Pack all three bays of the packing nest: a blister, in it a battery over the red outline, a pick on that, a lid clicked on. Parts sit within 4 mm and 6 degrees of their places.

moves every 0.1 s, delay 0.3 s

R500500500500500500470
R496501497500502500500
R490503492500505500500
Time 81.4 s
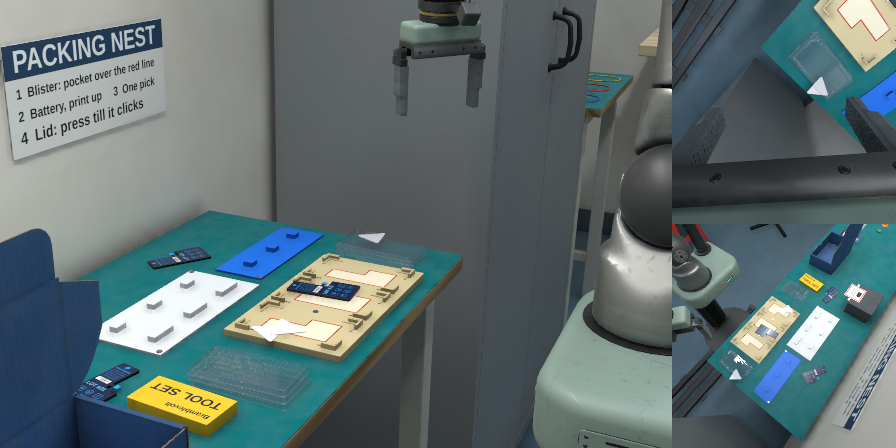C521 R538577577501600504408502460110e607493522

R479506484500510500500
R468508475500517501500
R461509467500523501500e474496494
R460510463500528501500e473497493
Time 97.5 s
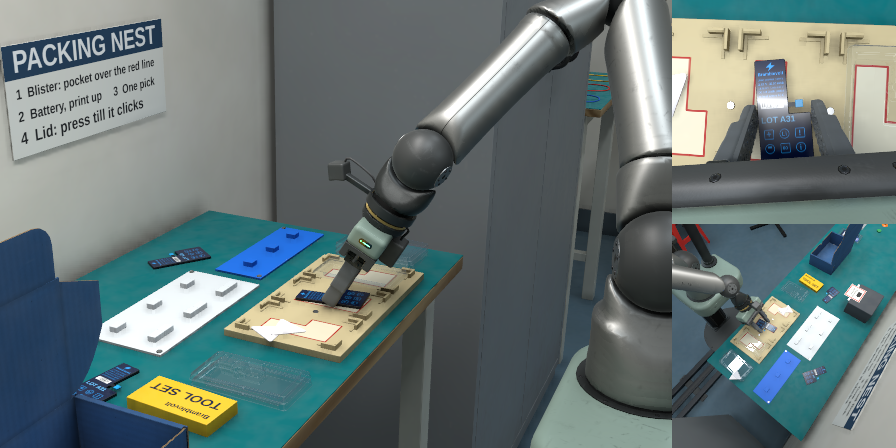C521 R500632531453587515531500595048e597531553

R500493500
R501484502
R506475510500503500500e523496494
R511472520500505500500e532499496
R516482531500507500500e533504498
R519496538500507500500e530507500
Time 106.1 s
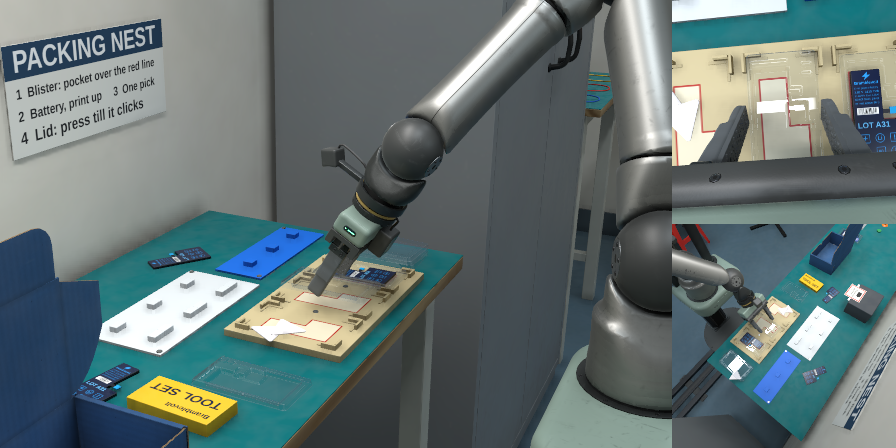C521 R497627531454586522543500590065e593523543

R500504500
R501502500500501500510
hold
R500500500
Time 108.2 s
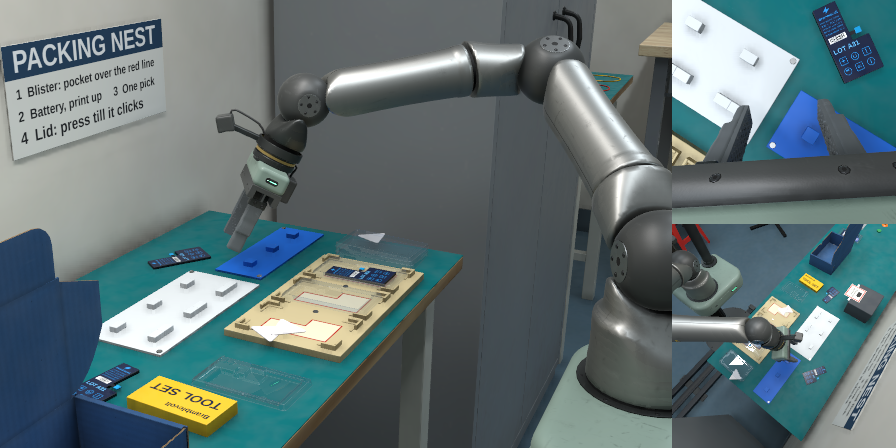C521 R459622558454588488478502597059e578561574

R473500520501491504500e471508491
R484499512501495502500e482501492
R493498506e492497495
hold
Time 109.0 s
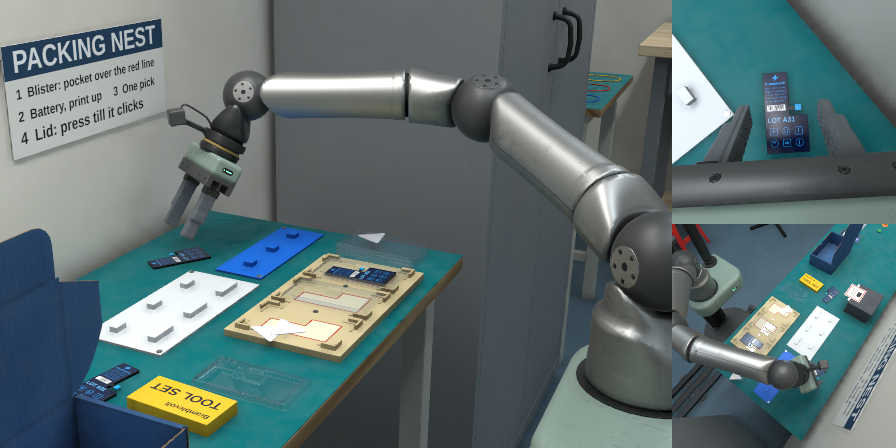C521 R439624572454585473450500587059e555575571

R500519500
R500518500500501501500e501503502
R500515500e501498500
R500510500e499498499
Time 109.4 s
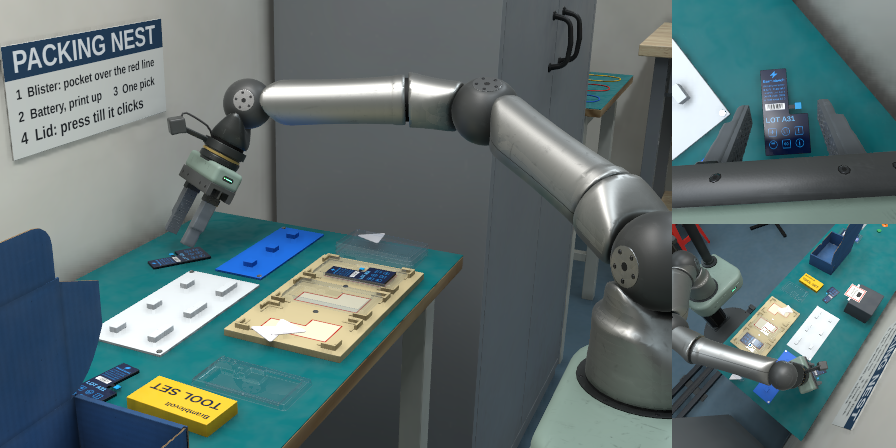C521 R439628573454585473450500587059e555576572

R500505500
hold
hold
R500500500500500500485
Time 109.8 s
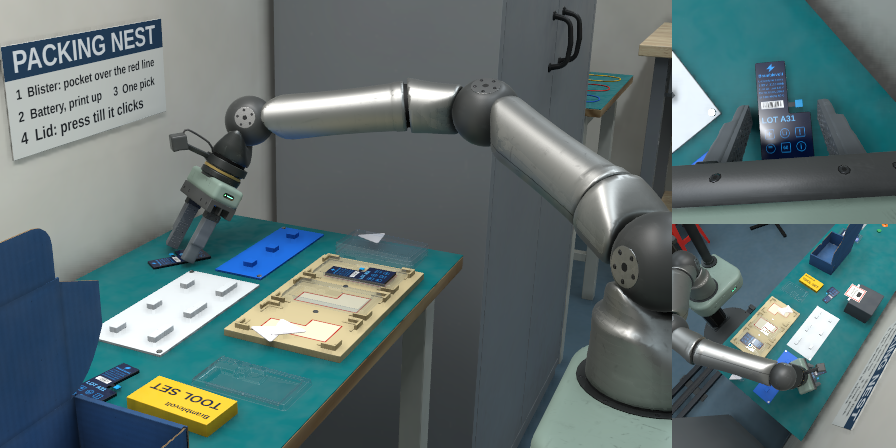C521 R439634572453584474451500587059e556576572

hold
hold
hold
hold
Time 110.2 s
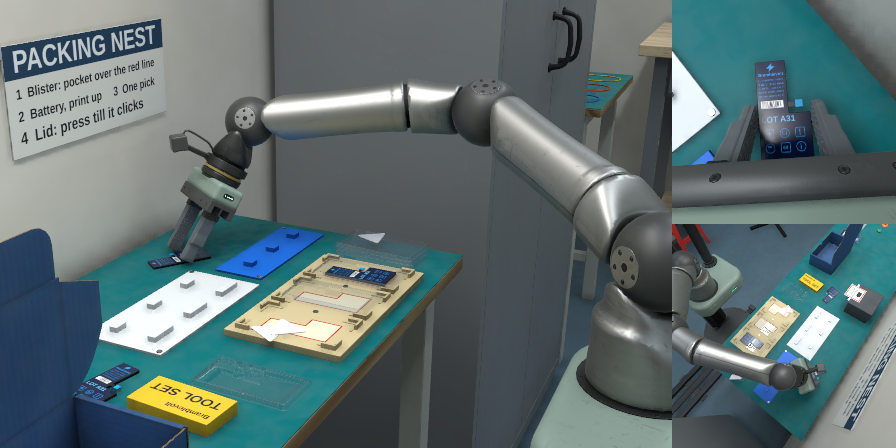C521 R439634572453584474451500587048e556576572

hold
R500492500
R502483499
R513475491501505498500
R525473482501511497500
R535477475501516497500
R541486471500519497500
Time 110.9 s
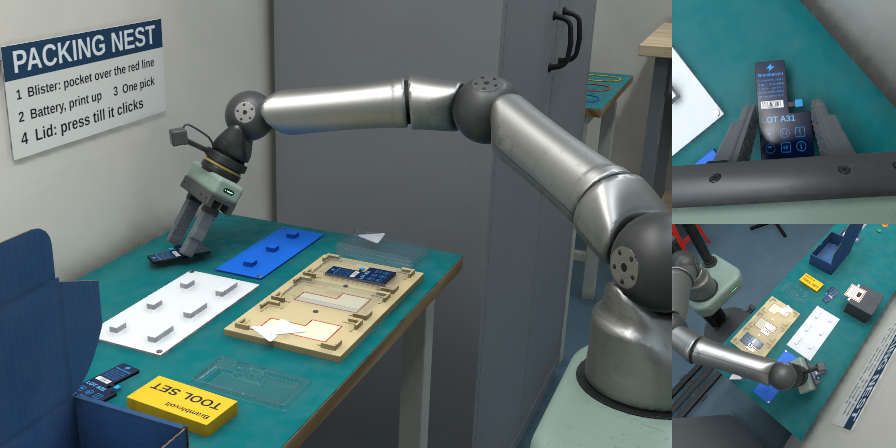C521 R440630572453584474451500587048e556575571

R544491469500520497500
R544494468500522498500
R544497468500523499500
R544499468501523499500
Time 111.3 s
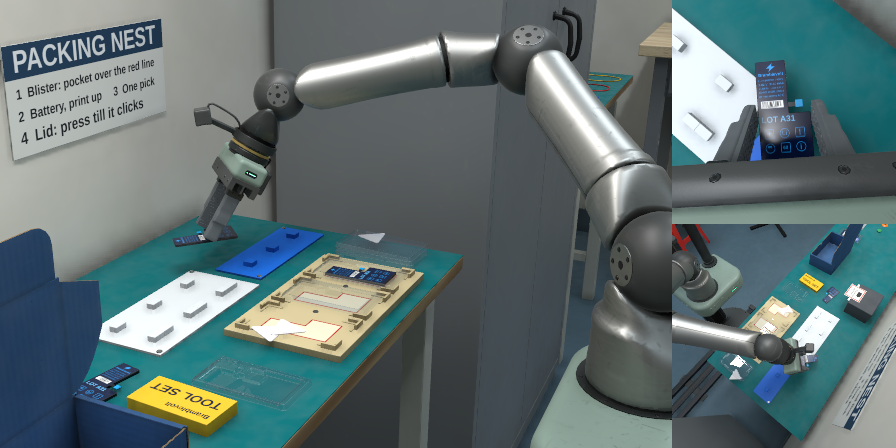C521 R454621562452587486472500596048e571553567

R544502469501523500500
R544503468500522502500
R544505470500520503500
R541508472500517502500
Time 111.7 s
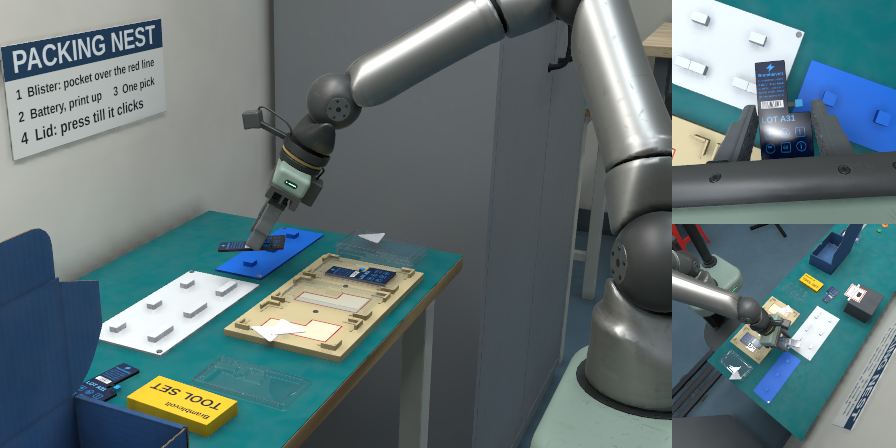C521 R473619549451587504506499600048e582527546

R531510477500513502500
R523511484500509502500
R515510488500505501500
R509509493
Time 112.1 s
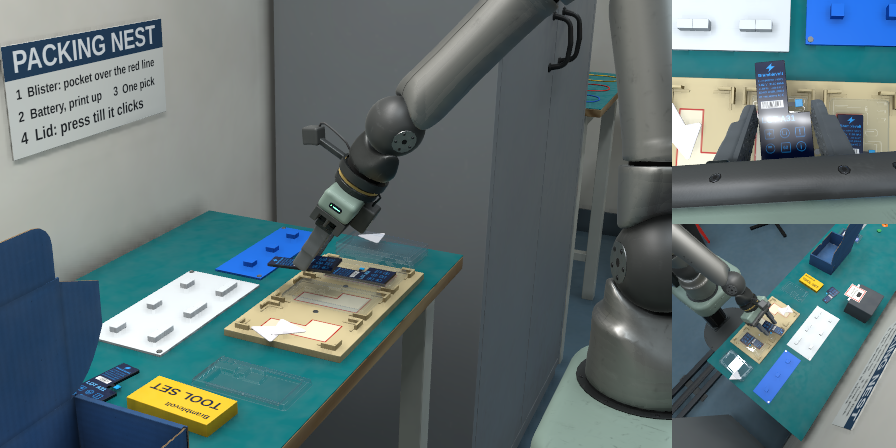C521 R492622535452585519536499593048e585509511

R503508497
hold
R500501500
hold
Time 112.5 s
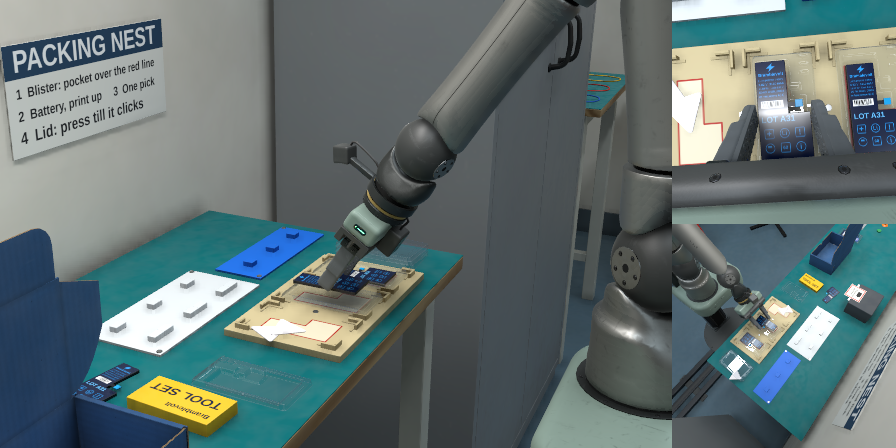C521 R500626530452584524544500590048e584507498

hold
hold
R500503500
R500506500
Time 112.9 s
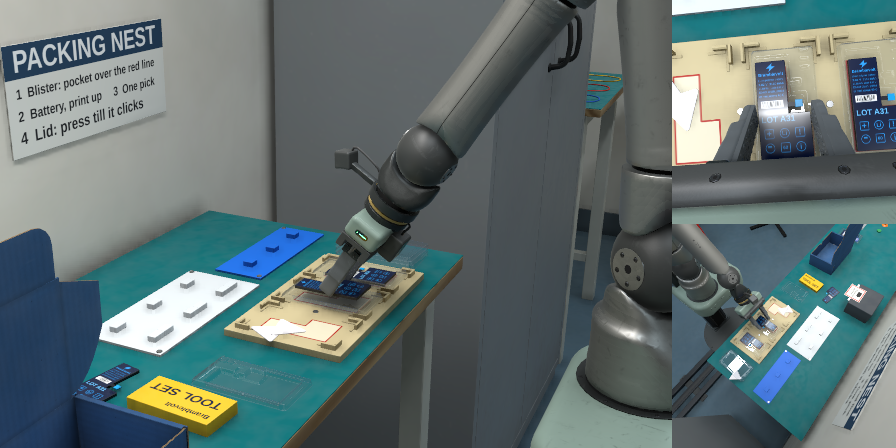C521 R500627530452584524544500590048e583507499

R500506500
R500504500e498501511
R500502500
R500501501500500500510
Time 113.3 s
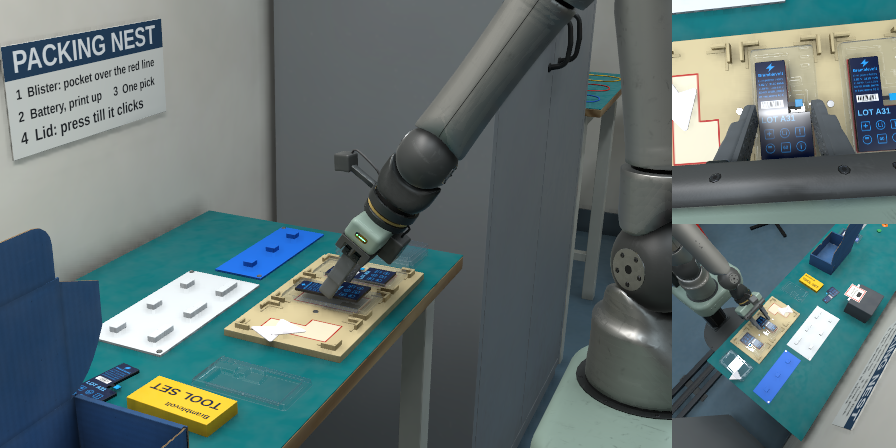C521 R500628530452584524544500590048e582508500

R500501499500500500507
hold
R500500500
hold
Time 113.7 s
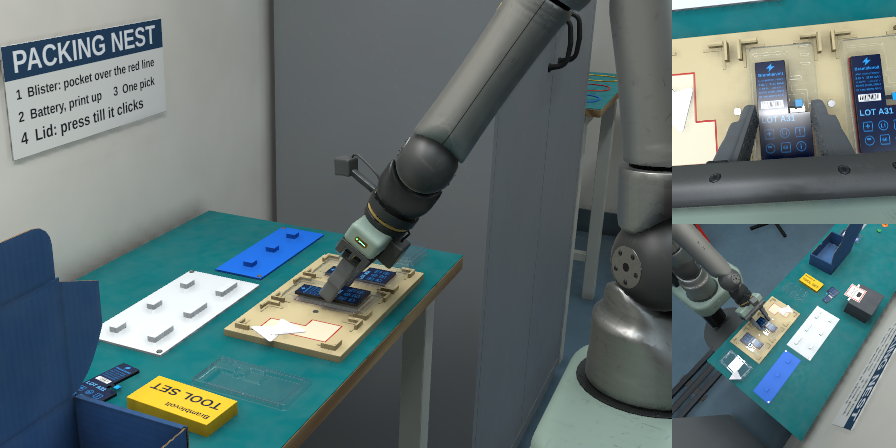C521 R500629530452584524544500590048e582508503

hold
hold
R500494500
R500488500500500500495
R499487499501499499500
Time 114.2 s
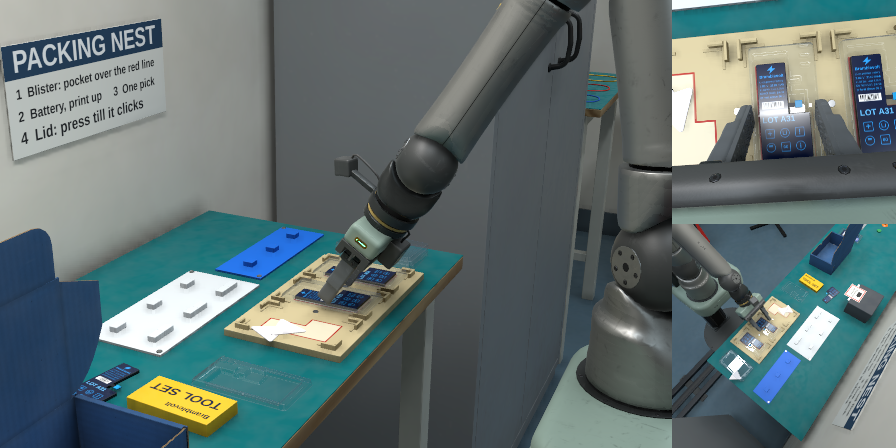C521 R500630530452584524544500590055e582508504

R497492497501496496500
R495495494500494494500
R495496493500494493500
R495496493500494494500
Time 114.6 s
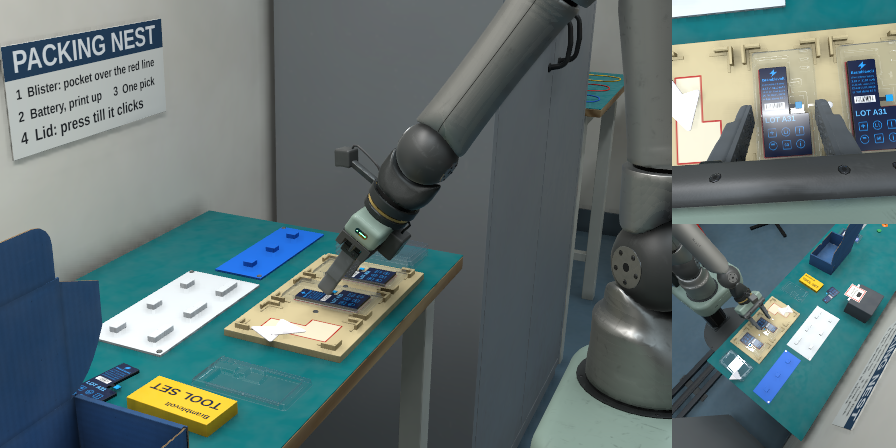C521 R500626530452584524544499590055e584507499

R496496493500494494500
R496496493500493493500
R491497487500488489500e497508536
R487498481500481483500e487516553
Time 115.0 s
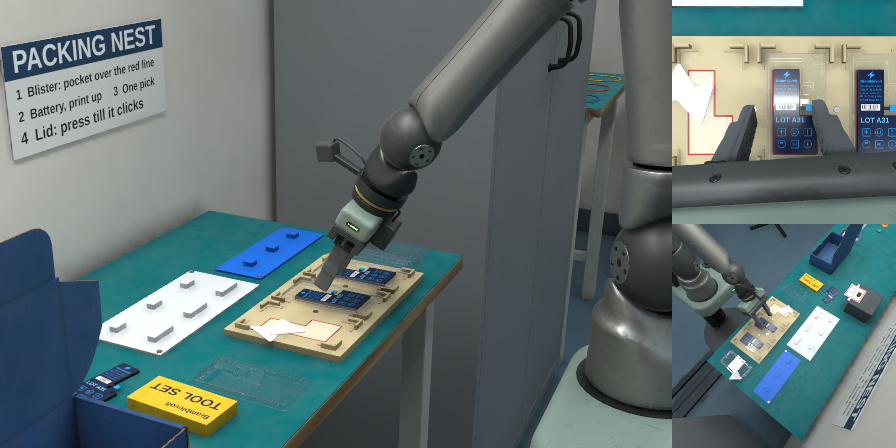C521 R498624527458588521537495593050e585507503

R485500479499477481500
R485501477497477481500
R485502478496478483500
R485502479495480485500
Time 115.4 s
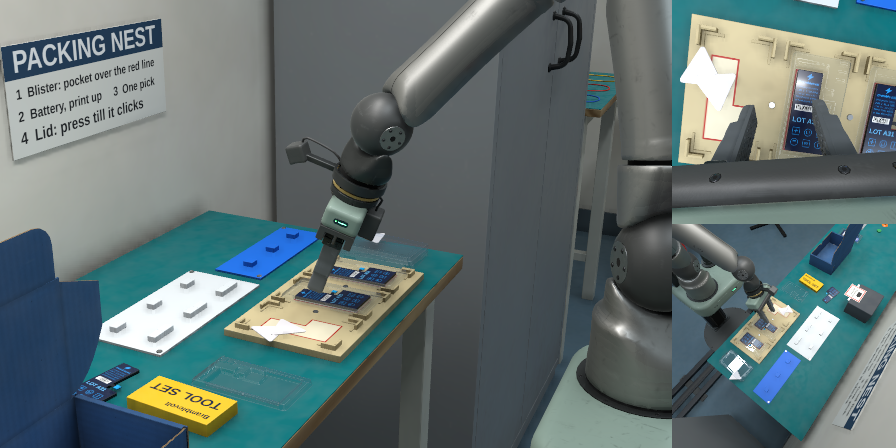C521 R495622522468593516521491597050e583511517

R488501483496486489500
R492501488498491494500
R496500494499495497500
hold
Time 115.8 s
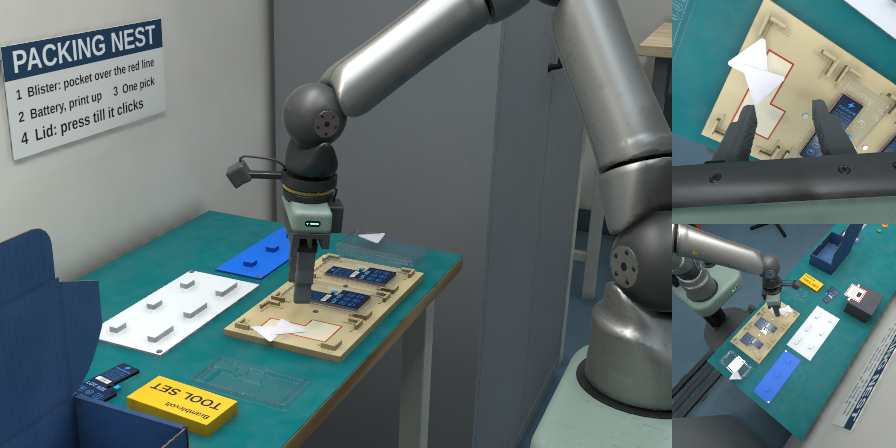C521 R488622513491600504484495599050e568523536

hold
hold
R500508500
R499517500
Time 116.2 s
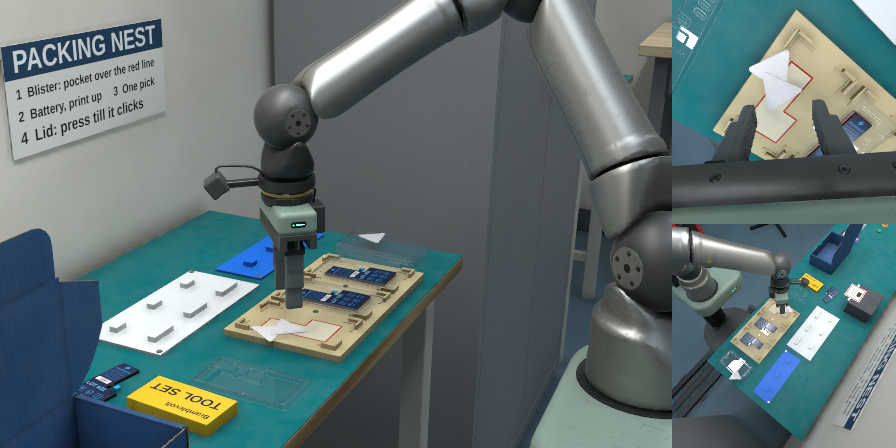C521 R485623508500600500471500596050e562527539

R499521500
R499520500
R500515500
R500511500
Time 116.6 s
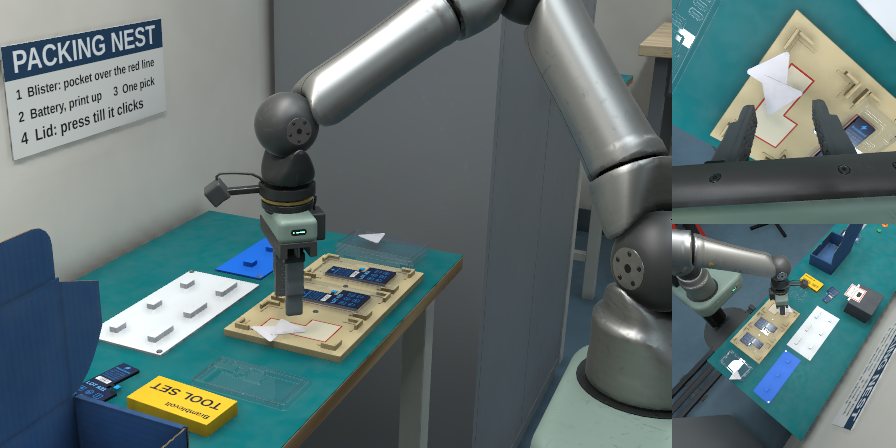C521 R485625508500600500471500596050e560528539

R500506500
hold
R500502500500501500484
hold
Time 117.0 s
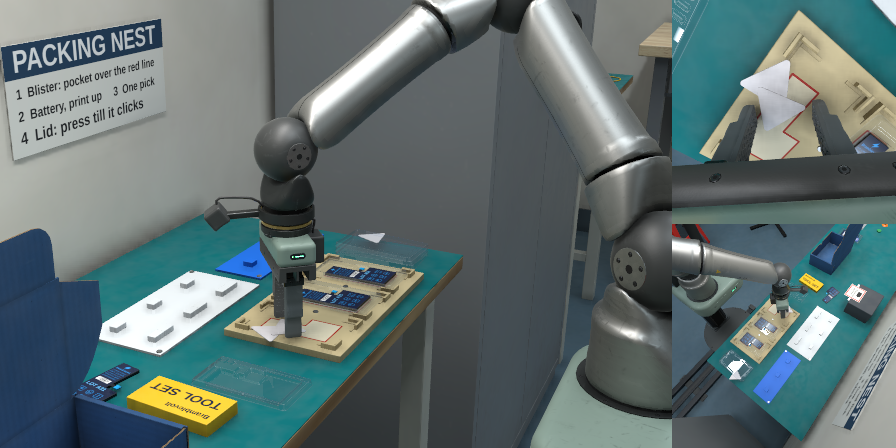C521 R485633508500600500472500596050e557531541

R500503500
hold
hold
hold
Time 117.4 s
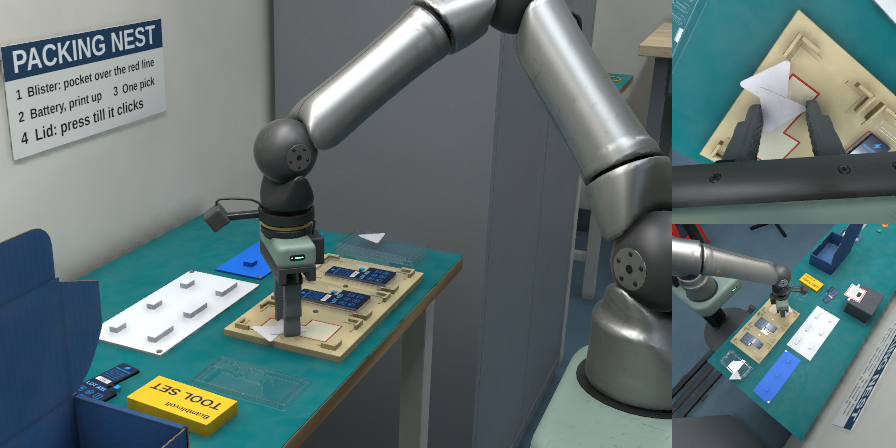C521 R485633508500600500472500596039e557531541

hold
R500502500
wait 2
R500494500
R501485502500498500500
R507475509500488500500
R513472517500477499500
R519480523501471498500e527498513
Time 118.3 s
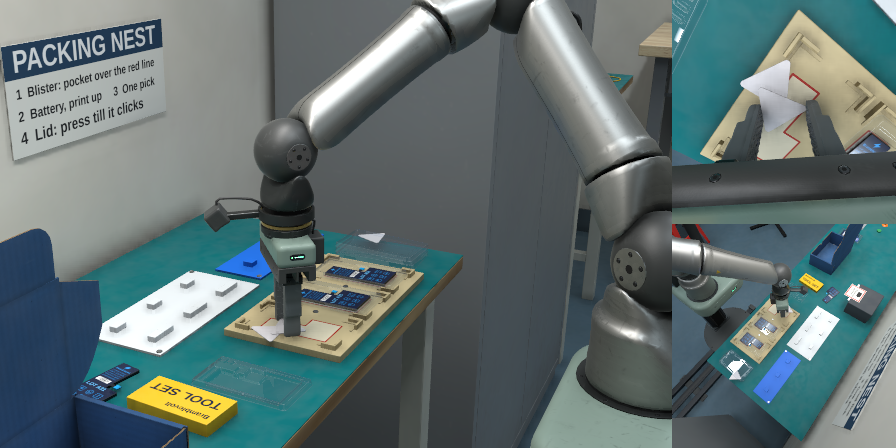C521 R485632508500600500472500596039e558531541

R521492526501469498500e526503516
R522501528500469498500
R523506528500470498500
R520511524500475498500
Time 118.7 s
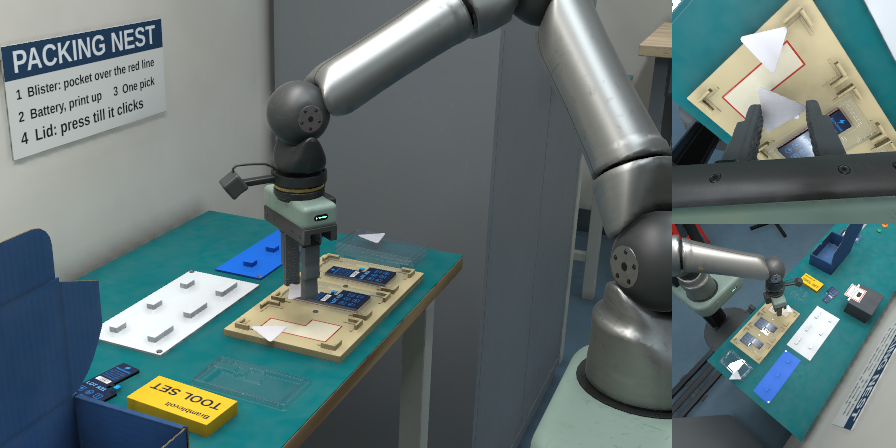C521 R490622515501600501445500584039e568529544

R515515519500481498500
R509515511500489499500
R504511504
R501506501
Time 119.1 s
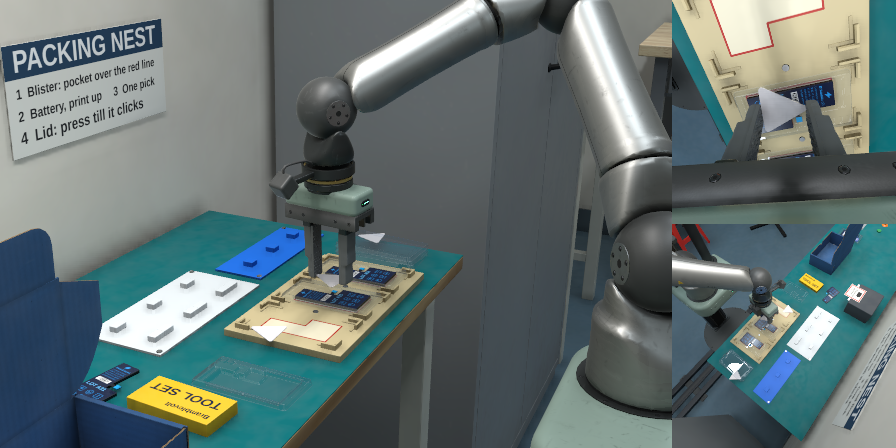C521 R500624527503600502415502553039e578533553

hold
hold
hold
R500502500
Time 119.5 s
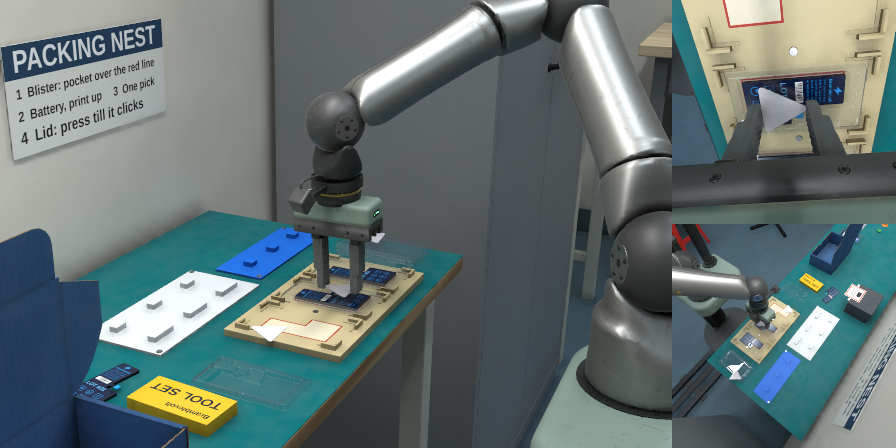C521 R502629530504600502410503544039e579536556

R499505500500501499500
hold
R500501500500500500510
R500500500500500500507
hold
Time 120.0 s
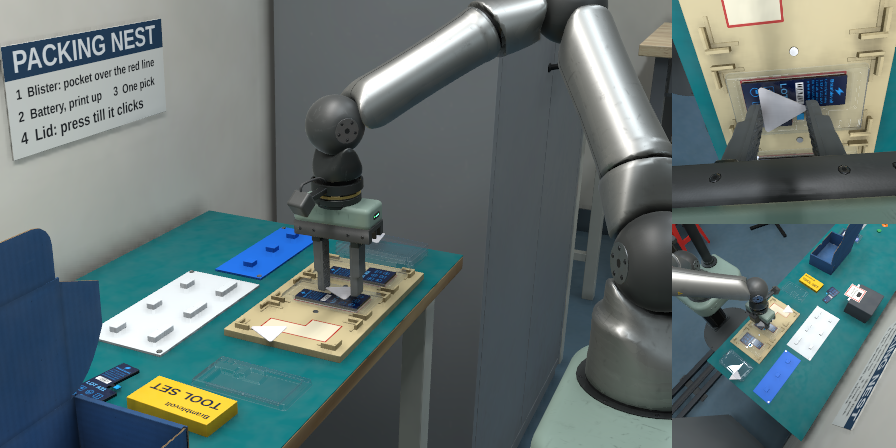C521 R502630530504600502411503545039e578537557

R500500500
hold
hold
hold
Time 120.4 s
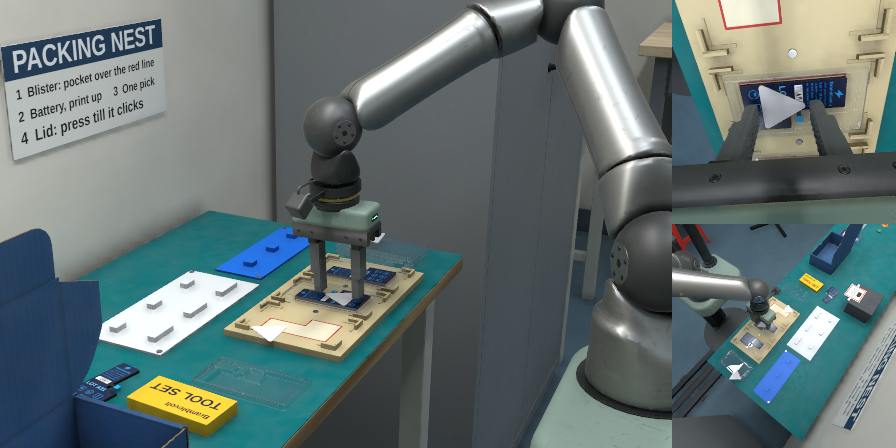C521 R502631530505600502411503545046e577537557

R500492500
R498484498500503500504
R489482488501513502500
R480485477503524503500
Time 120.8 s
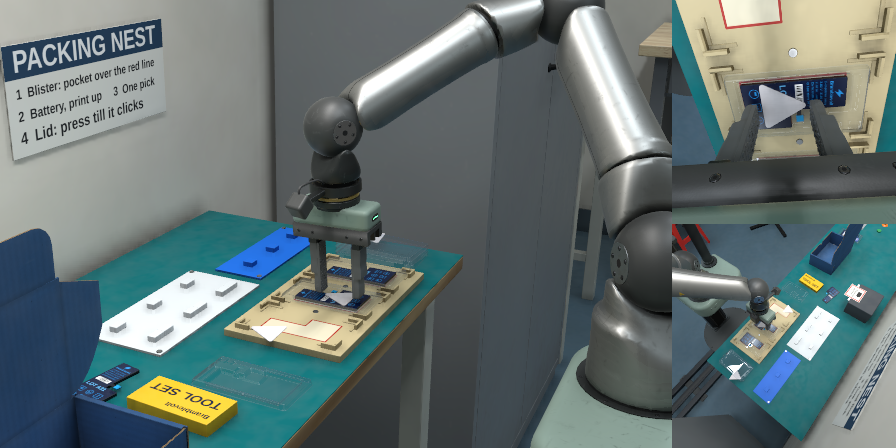C521 R502630530505600502411503545046e578537557

R476490471503530504500
R476495472502532505500
R476499473502532505500
R476500473502532505500
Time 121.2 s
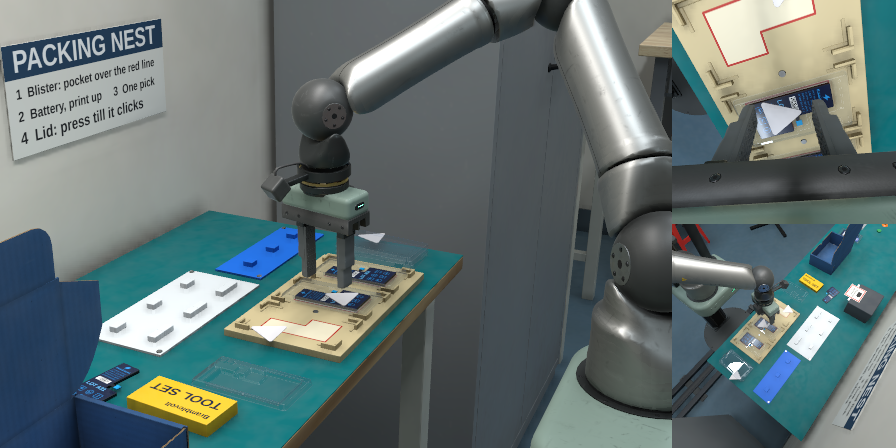C521 R496623523502600504425499566050e575531550

R477501473501530505500
R478501474501526505500
R482501480500519504500
R489500486500511502500
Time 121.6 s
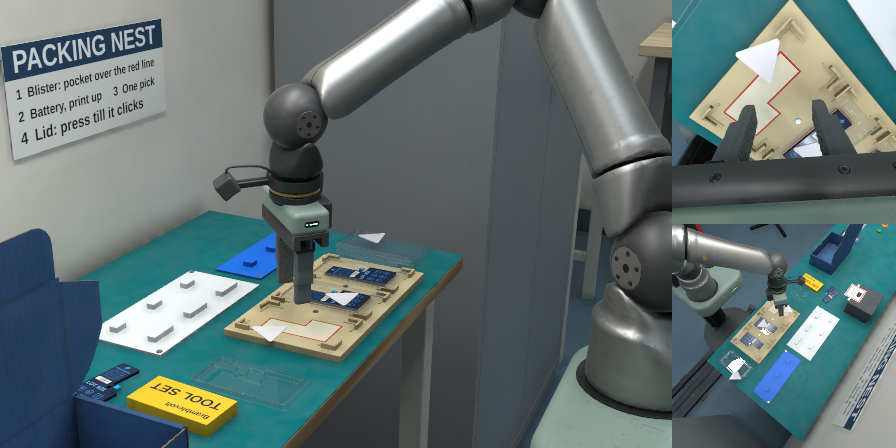C521 R485622511497600507465493593050e564526538

R495500494500505501500
hold
R500500500
hold
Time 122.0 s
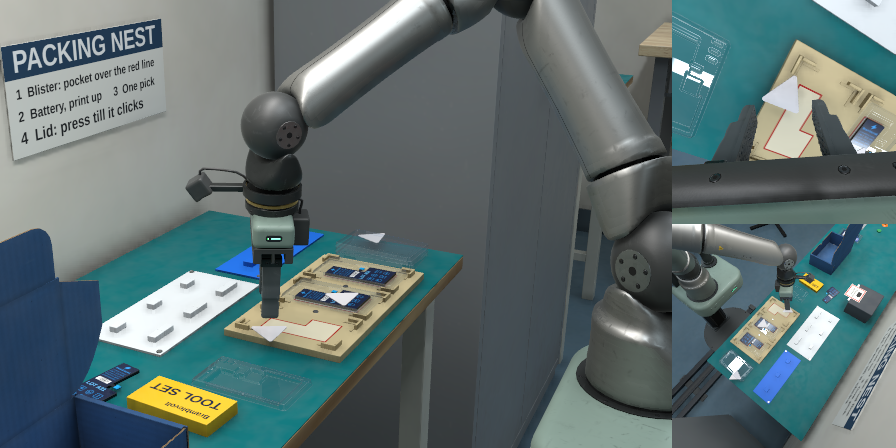C521 R479623503495600508489491599050e557525531

R500502500
R501509501497500498500
R502517501494500496500
R501520501494499497500
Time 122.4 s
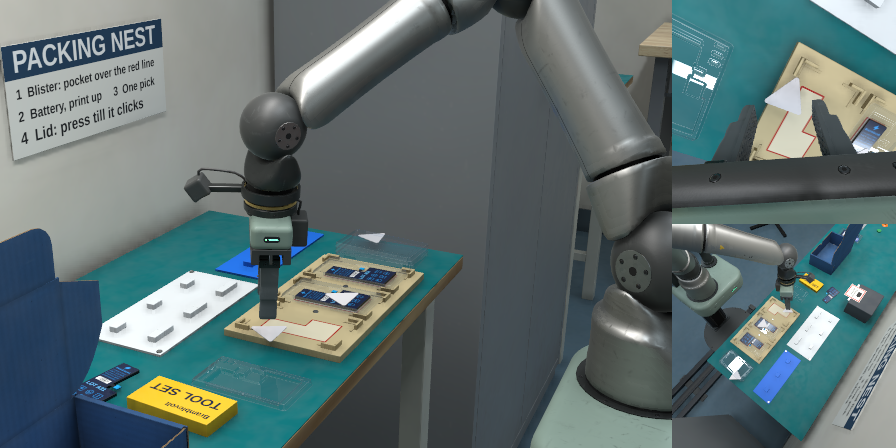C521 R479623503494599508489491599050e556525531

R501520500496499498500
R501516500
R500511500
R500505500500500500500
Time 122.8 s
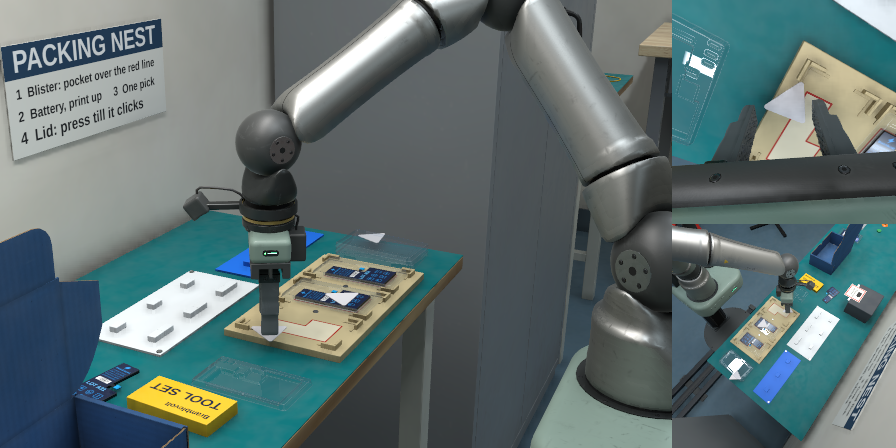C521 R479630503499600501488499599050e554529535

R500504500
R500504500499500500485
hold
hold
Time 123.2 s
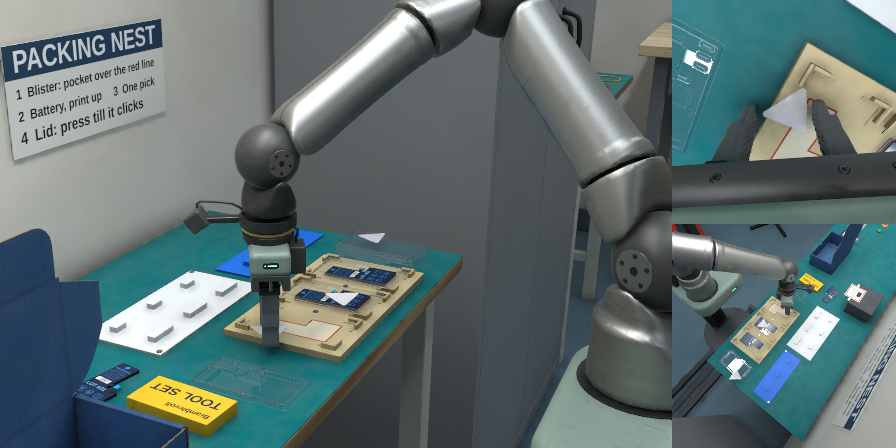C521 R479633503499600501488499599050e551532537

hold
hold
hold
hold
